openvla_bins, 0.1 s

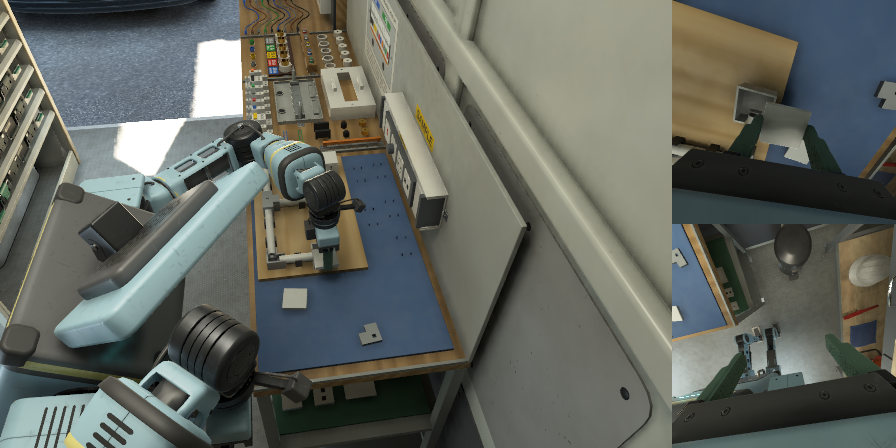R -128 272 667, -1 69 72, 14 71 -69, 110. L -26 75 1196, 0 70 72, 19 70 -68, 57. Base. Camera 1009, 1 -69 -72

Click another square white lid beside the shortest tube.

128 128 128 128 128 128 255 127 121 136 127 129 130 108 128 128 128
